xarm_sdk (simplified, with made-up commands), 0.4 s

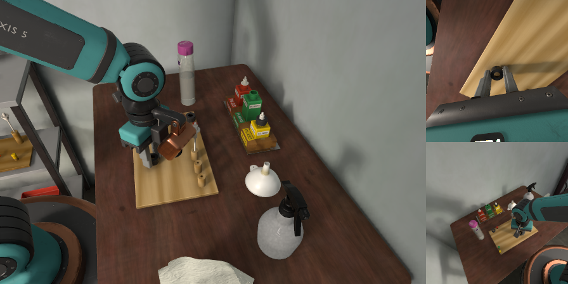R 415 -5 27, 0 0 -100, 87 50 0, 26. Camera 291 -460 522, 39 60 -70, 85 -52 2
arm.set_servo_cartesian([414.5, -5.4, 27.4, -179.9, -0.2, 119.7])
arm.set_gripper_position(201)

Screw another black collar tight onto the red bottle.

arm.set_servo_cartesian([447.1, 2.2, 92.6, -180.0, -0.1, 128.9])
arm.set_gripper_position(0)
